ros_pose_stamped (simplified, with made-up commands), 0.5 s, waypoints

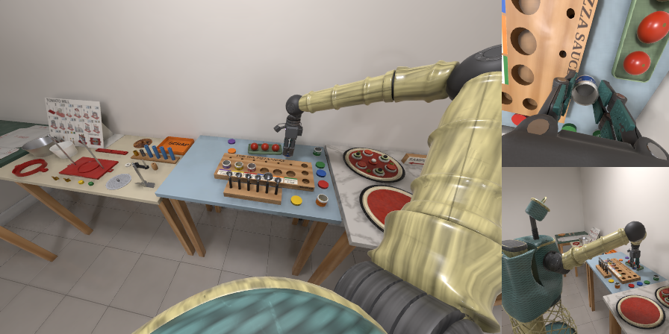R 700 -503 85, 1 -1 -100, 82 -57 1, 40. Base. Head -24 41. Camera 127 -35 590, 69 -31 -66, -41 -91 0
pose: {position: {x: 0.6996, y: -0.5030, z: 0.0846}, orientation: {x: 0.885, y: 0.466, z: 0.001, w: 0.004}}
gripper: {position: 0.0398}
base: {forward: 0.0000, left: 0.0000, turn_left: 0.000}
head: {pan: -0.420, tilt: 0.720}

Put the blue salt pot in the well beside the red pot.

pose: {position: {x: 0.6724, y: -0.3923, z: 0.0946}, orientation: {x: 0.887, y: 0.462, z: 0.000, w: 0.000}}
gripper: {position: 0.0353}
head: {pan: -0.419, tilt: 0.720}
